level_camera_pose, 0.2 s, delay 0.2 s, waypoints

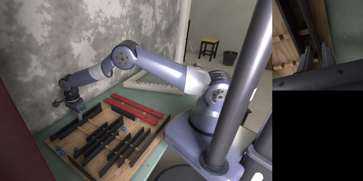R -333 580 659, 0 100 0, -83 0 56, 20. Base. Camera 615, -1 53 85, 100 3 0
R417645415500600500417500556020 B500500500

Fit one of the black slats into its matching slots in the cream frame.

R417645415500600499417501556001 B500501500
